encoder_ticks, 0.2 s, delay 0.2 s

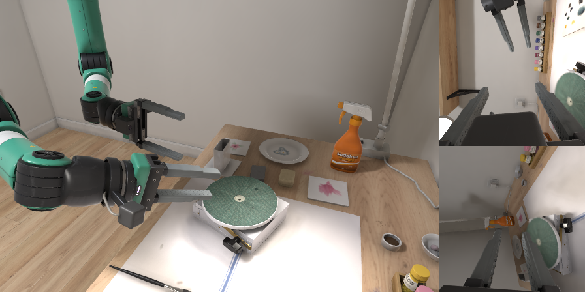R joints 24 17 80 -115 71 18, 493 -187 235, 68 64 -36, -28 -22 -93, 34. L joints -55 1 88 -87 -41 5, 392 -85 258, 97 -24 -4, -7 -11 -99, 80. Torso joints 440. Base. Camera 624 -563 553, -24 82 -52, 96 29 0
2316,2241,2962,738,2859,2249,34,1419,2062,3053,1060,1576,2107,80,440,0,0,2048

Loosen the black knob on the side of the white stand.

2316,2241,2962,738,2859,2249,34,1419,2062,3053,1060,1576,2107,80,397,0,0,2048
